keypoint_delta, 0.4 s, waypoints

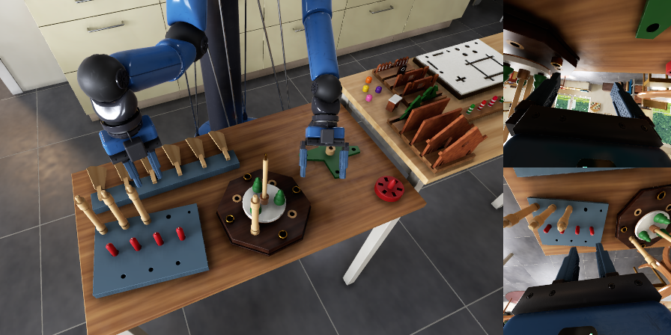R -221 554 407, 9 98 -15, 87 -1 49, 33. L 184 707 523, -4 64 -77, 100 1 -5, 94. Base. Camera 1512, -1 79 61, 100 1 0

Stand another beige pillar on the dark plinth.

R443513506497500500498501498 L500500500 B500500500
